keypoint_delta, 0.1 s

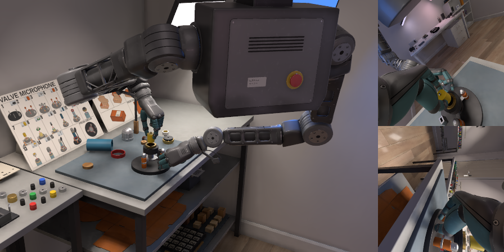R -74 701 1370, -58 62 52, -68 -2 -73, 5, tips 14 33 124, 15 61 125, 6 44 74, -10 40 66. L -124 595 1417, 0 100 0, -72 0 69, 12, tips 16 -27 124, 15 -65 125, 7 -45 63, -10 -44 56. Base. Camera 738, 1 37 93, 100 -3 0

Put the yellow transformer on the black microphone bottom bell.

R502511499507505503501505497t506500500i501503501m500500499r500500500 L497509499509500490492500507t501487496i502513496m500500500r500500500
